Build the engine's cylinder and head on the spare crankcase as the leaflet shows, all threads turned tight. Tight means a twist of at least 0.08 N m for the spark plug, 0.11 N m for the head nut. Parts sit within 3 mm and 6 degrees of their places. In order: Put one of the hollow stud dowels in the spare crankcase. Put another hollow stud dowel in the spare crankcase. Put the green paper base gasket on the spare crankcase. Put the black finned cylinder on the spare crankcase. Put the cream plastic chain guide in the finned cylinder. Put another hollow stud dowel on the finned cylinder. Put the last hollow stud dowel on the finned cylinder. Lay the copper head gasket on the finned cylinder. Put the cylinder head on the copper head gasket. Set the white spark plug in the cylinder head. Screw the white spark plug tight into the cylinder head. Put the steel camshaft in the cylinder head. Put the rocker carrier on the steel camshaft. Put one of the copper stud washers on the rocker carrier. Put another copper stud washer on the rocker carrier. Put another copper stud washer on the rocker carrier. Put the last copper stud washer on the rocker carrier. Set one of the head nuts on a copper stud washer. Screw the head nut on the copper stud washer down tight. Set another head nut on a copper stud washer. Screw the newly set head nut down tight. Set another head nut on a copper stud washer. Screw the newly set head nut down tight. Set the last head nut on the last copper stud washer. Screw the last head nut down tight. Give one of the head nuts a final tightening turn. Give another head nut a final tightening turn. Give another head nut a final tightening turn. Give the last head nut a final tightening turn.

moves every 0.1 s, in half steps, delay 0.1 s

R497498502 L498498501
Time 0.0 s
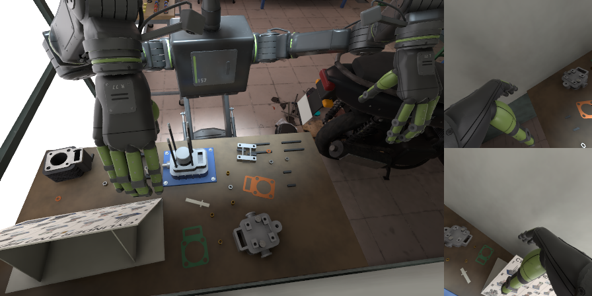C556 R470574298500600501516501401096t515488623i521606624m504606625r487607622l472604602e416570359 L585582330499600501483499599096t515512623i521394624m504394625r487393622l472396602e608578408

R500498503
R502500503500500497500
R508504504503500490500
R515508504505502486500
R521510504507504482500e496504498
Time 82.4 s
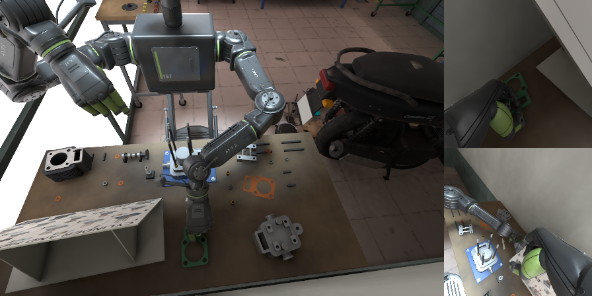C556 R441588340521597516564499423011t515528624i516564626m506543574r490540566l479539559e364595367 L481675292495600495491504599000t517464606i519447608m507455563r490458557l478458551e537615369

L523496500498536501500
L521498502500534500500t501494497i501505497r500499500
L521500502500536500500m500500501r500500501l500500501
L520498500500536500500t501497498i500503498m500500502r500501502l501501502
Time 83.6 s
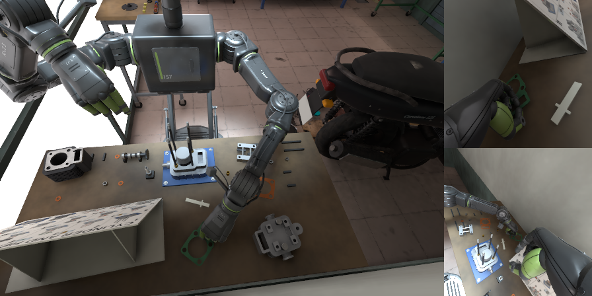C556 R441588340521597515564499423011t515528624i516564626m506543574r490540566l479539559e364595367 L494675291492600500564505577000t519464606i520447608m507456568r490459561l478460555e549620375

L518498501499536498500
L518498504499534498500
L517498502500532500500
L514500502502526499500
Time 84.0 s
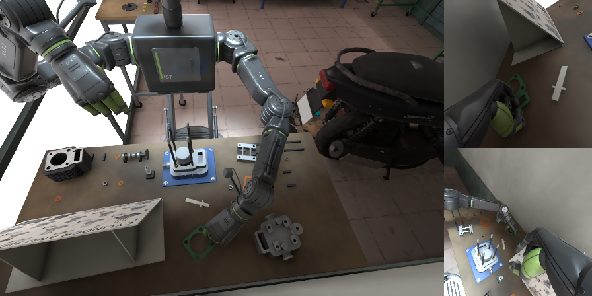C556 R441588340521597515564499423011t515528624i516564626m506543574r490540566l479539559e364595367 L498675291493600502581505558000t519464606i520447608m507456568r490459561l478460555e545623373

L511504502500520500500
L507506502
L502508503500504500500
hold
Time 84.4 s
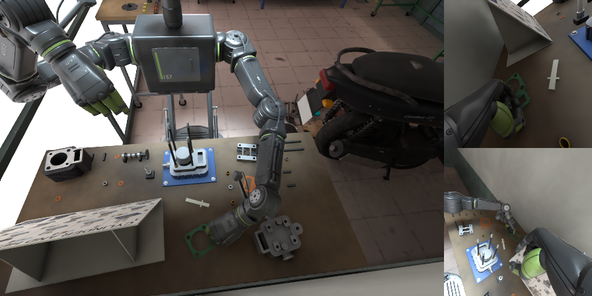C556 R441588340521597515564499423011t515528624i516564626m506543574r490540566l479539559e364595367 L500676290492600503588506548000t519464606i520447608m507456568r490459561l478460555e540624371

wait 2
Lt500497499i500502500
Lt500499500i500501500
Lt500501500i500499500
Lt500504501i500496500
Lt500506501i500494500
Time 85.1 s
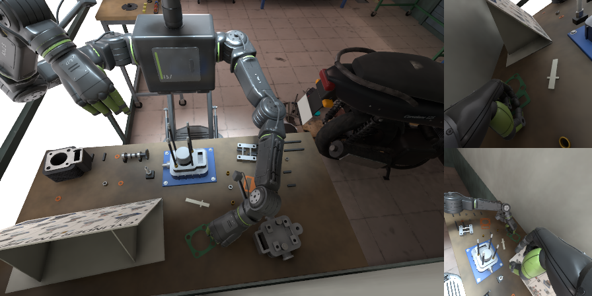C556 R441588340521597515564499423011t515528624i516564626m506543574r490540566l479539559e364595367 L500676290492600503588505547000t519464606i520447608m507456568r490459561l478460555e539624371

Lt500508501i499491500m500500503r500500502l500500502
Lt499508501m500500504r500501503l500501503
Lt499507501i499496500m500500505l501501504
Li499499500r500501503
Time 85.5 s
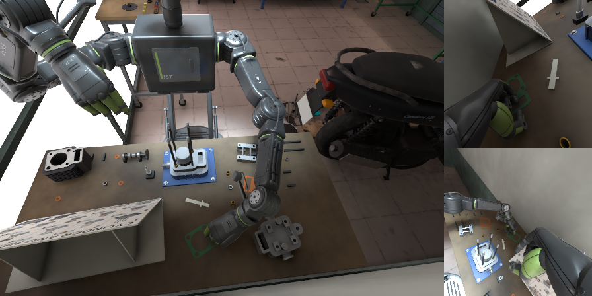C556 R441588340521597516564499423011t515528624i516564626m506543574r490540566l479539559e364595367 L500676290492600503588505547008t518470606i519439608m507456571r490459562l478461556e539624371

Lt499504501
Lt499502500r500500502
hold
L502498503t499501501
L502486503t499500501
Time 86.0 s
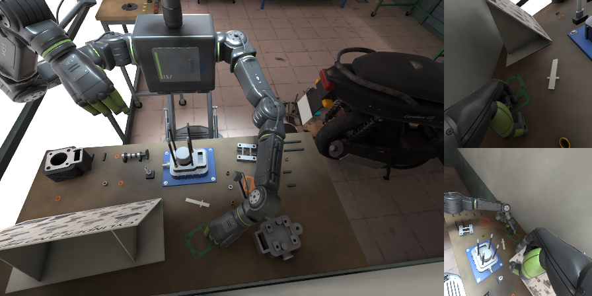C556 R441588340521597515564499423011t515528624i516564626m506543574r490540566l479539559e364595367 L500676290493600503588505547012t517474605i518438608m507456574r490460566l479461559e539624371

L501474502500498500500
L500468500500488500500t501496501e515478504
L500470500500476500500t501495500
L502478499500468500500
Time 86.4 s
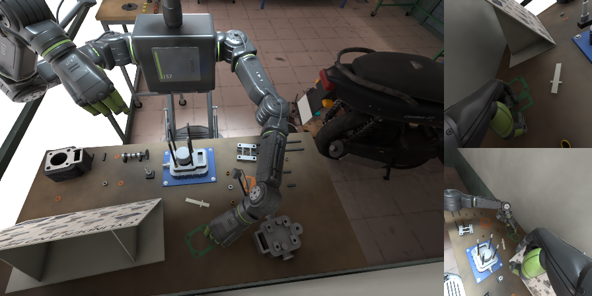C556 R441587340521597516564499423011t515528624i516564626m506543574r490540566l479539559e364595367 L500671290493600503585505553010t517472607i518438608m507456574r490460566l479461559e541621371

L502490499500464500500
L502492496498462501500
L499492496498462501500
L500494497498460501500
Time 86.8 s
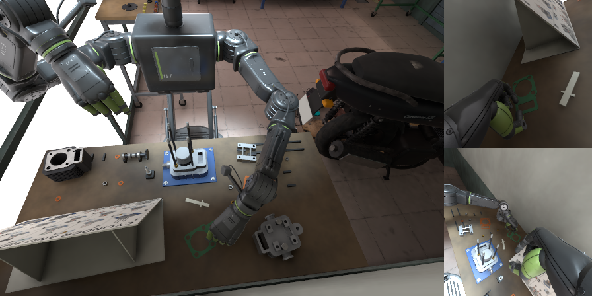C556 R441588340521597516564499423011t515528624i516564626m506543574r490540566l479539559e364595367 L501670289492600501568505574007t517469606i518438608m507456574r490460566l479461559e549619374

L500494497500460503500
L500496497501462502500
L502496496500462500500e500476497
L502496496498460501500
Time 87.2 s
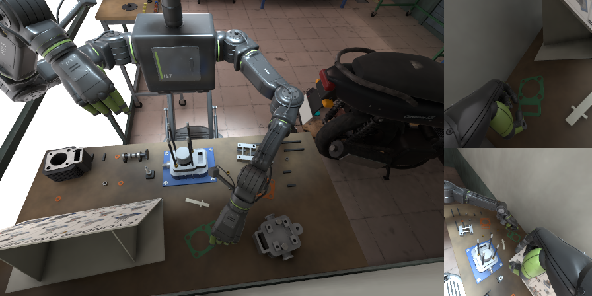C556 R441588340521597515564499423011t515528624i516564626m506543574r490540566l479539559e364595367 L501669288492600499544505590007t517469606i518438608m507456574r490460566l479461559e552615376

L500496497500460503500
L500498497501460502500
L499498496500462500500
L499496496498462501500
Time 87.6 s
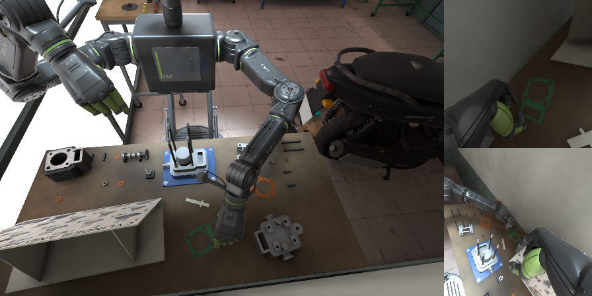C556 R441587340521597515564499423011t515528624i516564626m506543574r490540566l479539559e364595367 L501669287492600496516505599007t517469606i518438608m507456574r490460566l479461559e552611375

L500496497498462501500
L500498497501460502500e476488488
L500498497501460502500
L500496497500462500500
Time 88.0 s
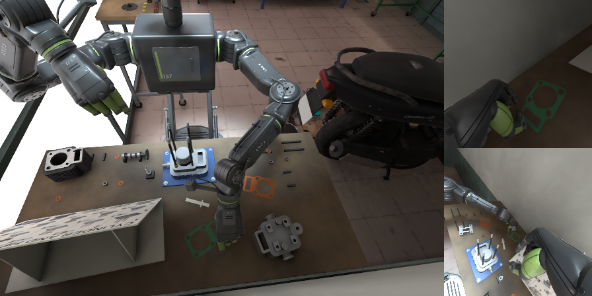C556 R441587340521597515564499424011t515528624i516564626m506543574r490540566l479539559e364595367 L501669285493600494487505599007t517469606i518438608m507456574r490460566l479461559e548609374

L500498497500462500500
L500498497498466501500
L499498498498472501500
L500498500500478500500
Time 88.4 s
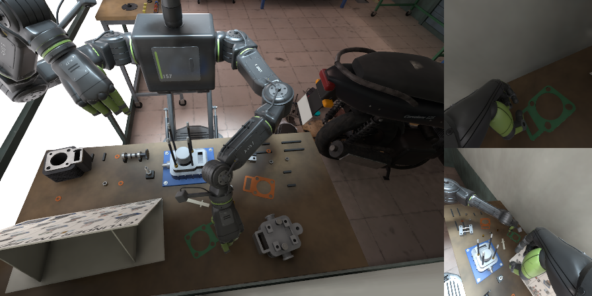C556 R441588340521597516564499423011t515528624i516564626m506543574r490540566l479539559e364595367 L501669284494600492461505592007t517469606i518438608m507456574r490460566l479461559e542609371

L500498500500484500500
hold
hold
hold
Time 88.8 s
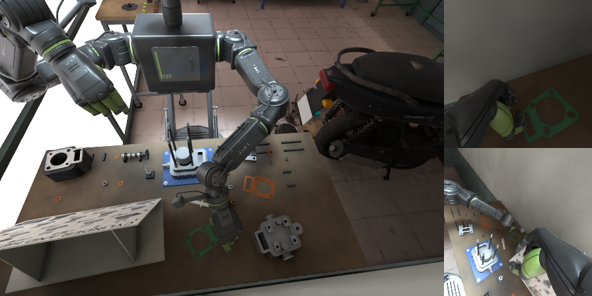C556 R441588340521597515564499423011t515528624i516564626m506543574r490540566l479539559e364595367 L501669284495600492453505588007t517469606i518438608m507456574r490460566l479461559e539609370

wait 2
L501500502500498500500
L502504503501496502500
L504506505501494502500
L504506505500494500500
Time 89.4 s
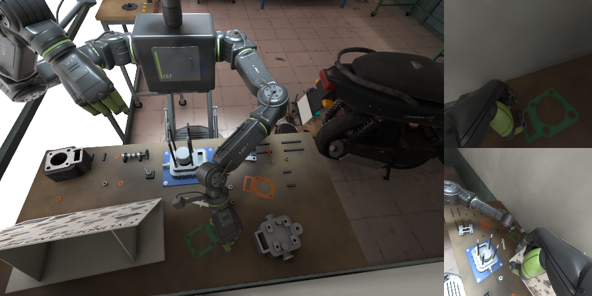C556 R441588340521597515564499423011t515528624i516564626m506543574r490540566l479539559e364595367 L501670284495600492451504587007t517469606i518438608m507456574r490460566l479461559e539609370

L504508505500494500500
L504508505
L502508503500498500500
L502508503500498500500
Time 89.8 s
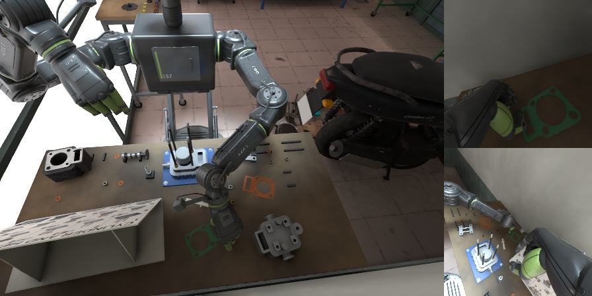C556 R441588340521597515564499423011t515528624i516564626m506543574r490540566l479539559e364595367 L502672284495600492448504585007t517469606i518438608m507456574r490460566l479461559e539610370

L501508502
L501508502
L500508503
L501506502
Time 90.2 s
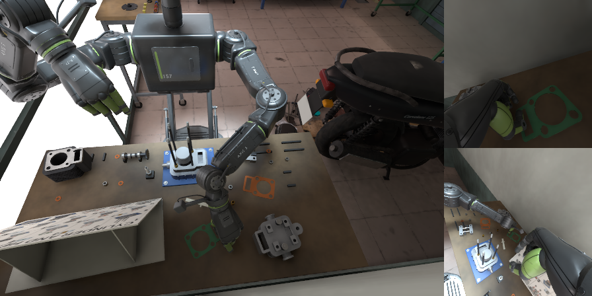C556 R441588340521597515564499423011t515528624i516564626m506543574r490540566l479539559e364595367 L502674285495600492447504585007t517469606i518438608m507456574r490460566l479461559e538612369

L501506502
L501508502
L500508503e497502500
L501506502e497500500
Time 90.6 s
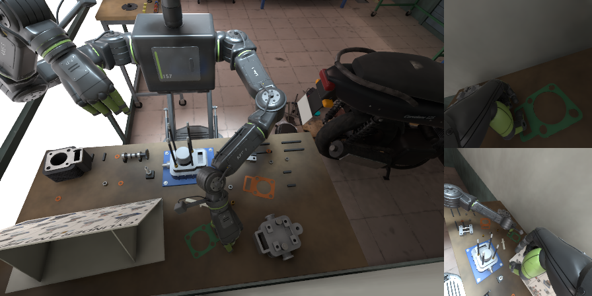C556 R441588340521597515564499423011t515528624i516564626m506543574r490540566l479539559e364595367 L502676284495600492447504585007t517469606i518438608m507456574r490460566l479461559e538613369

L501498502e496502498
L501496502e501506502
Le501504502
hold
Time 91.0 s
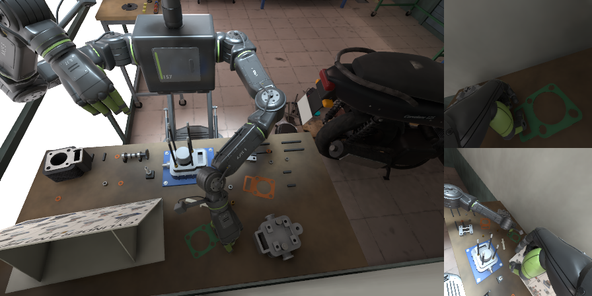C556 R441588340521597516564499423011t515528624i516564626m506543574r490540566l479539559e364595367 L502676284495600492447504585007t517468606i518438608m507456574r490460566l479461559e538613369

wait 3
L501500502
Lt500497500i500505500
hold
hold
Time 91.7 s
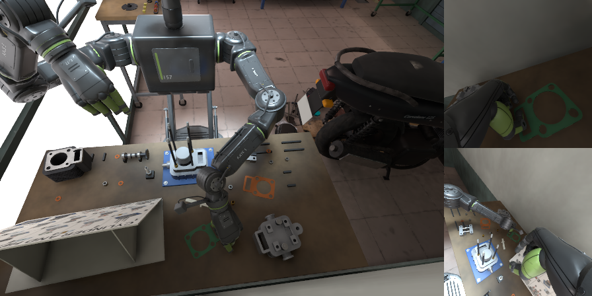C556 R441588340521597515564498423011t515528624i516564626m506543574r490540566l479539559e364595367 L502676285495600492447504585006t517468606i518438608m507456574r490460566l479461559e538613369

L501500502t500498500i501505500
Lt500498500i501505500
Lt500498501i501505500
Lt500497501i500504500
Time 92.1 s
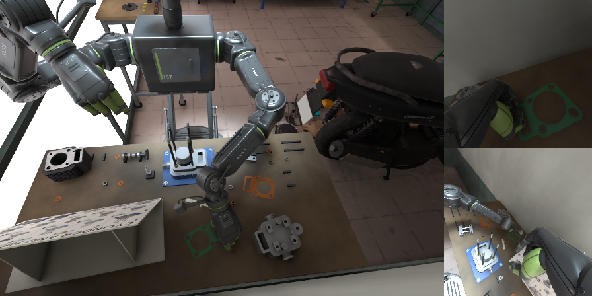C556 R441588340521597515564499423011t515528624i516564626m506543574r490540566l479539559e364595367 L502677285495600492447504585000t517465606i519445608m507456574r490460566l479461559e538613369

L501500502t500501500i500501499
L501502502t501497498i501504497m500500499r500500498l500499499
Lt501493496i502507495m500500497r500500497l500500497
L500502503t501492496i501508495l501500497
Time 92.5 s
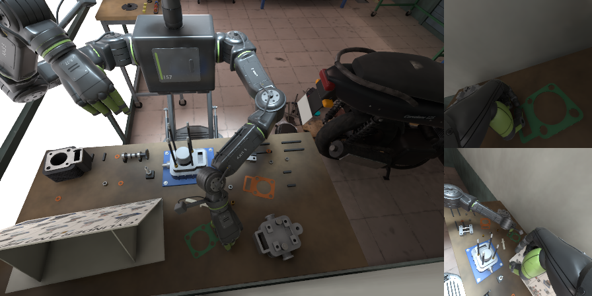C556 R441588340521597515564499423011t515528624i516564626m506543574r490540566l479539559e364595367 L502677284495600492447504585000t517465606i519446608m507456573r490460566l479461559e538613369

Lt501491496i501509495m500500497r500500497l501500497
Lm500500497r500500497
Lm500500497l500500498
Lm500500497r500500497l500500498
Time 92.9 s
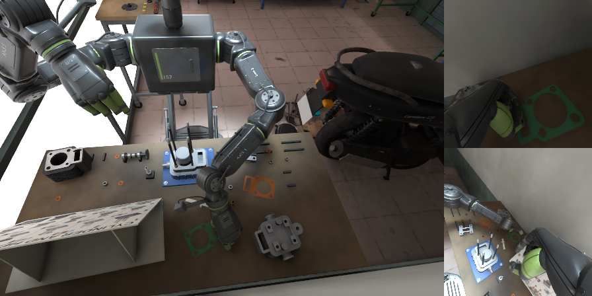C556 R441588340521597515564499423011t515528624i516564626m506543574r490540566l479539559e364595367 L502677284495600492447504585000t517464606i519446608m507456570r490460562l479461555e538613369

hold
Lm500500497r500499497l500499498
hold
Lm500500497
L501500502m500499498r499499499l500499499
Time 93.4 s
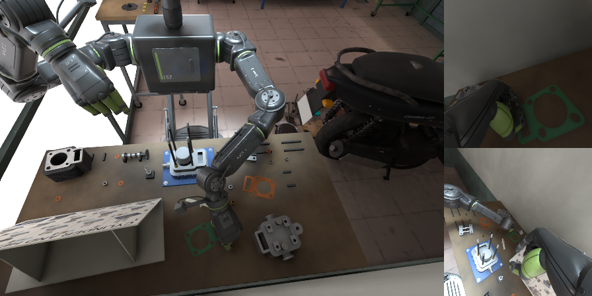C556 R441588340521597515564499423011t515528624i516564626m506543574r490540566l479539559e364595367 L502677284495600492447504585000t517464606i519447608m507456565r491459558l479460552e538613369

L501482502
R503498500 L501458504
L498428511500506500500m500499499r500499499l500499499e514458505
L494410522500510500500
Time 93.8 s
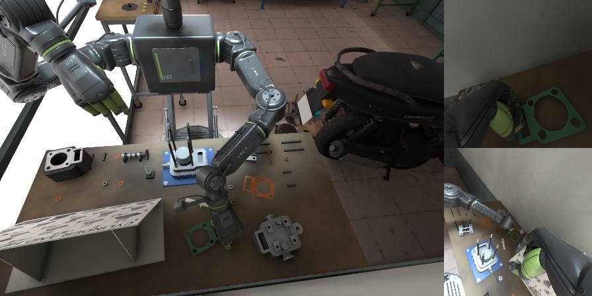C556 R441588340521597516564499423011t515528624i516564626m506543574r490540566l479539559e364595367 L502673284495600492447504585000t517465606i519447608m507455563r490458557l478459552e538612370

L489402538498512501500
L484408555500514500500
L479410566500516500500
L478416571500514500500t502490494r500499499e532450526
